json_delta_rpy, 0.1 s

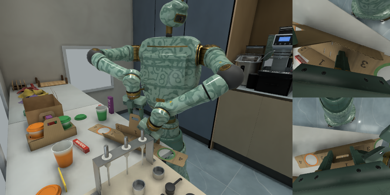R 382 -30 114, -15 0 -99, 2 100 0, 53. L 434 32 15, 0 -48 -88, 1 88 -48, 0. Base. Camera 967 355 456, -83 -46 -32, -49 87 1

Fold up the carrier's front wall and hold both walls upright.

{"right": {"grip": 0.46}}
